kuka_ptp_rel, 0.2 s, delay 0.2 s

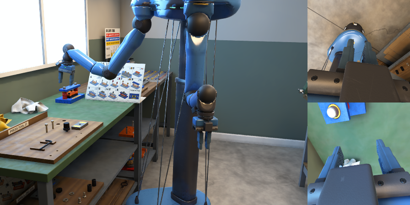R joints 58 29 91 0 -111 85, 363 -673 1009, 8 -14 -99, -58 80 -16, 68. L joints 51 -7 120 0 -113 9, 269 450 899, 0 1 -100, 87 -50 0, 21. Torso joints 733. Base. Camera 1192 1191 1376, -63 -73 -24, -76 65 2

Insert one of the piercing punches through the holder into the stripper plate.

R: PTP_REL {A1 -5.17, A2 -2.45, A3 3.48, A4 -0.12, A5 -0.17, A6 5.34}
R: GRIP(27.9)
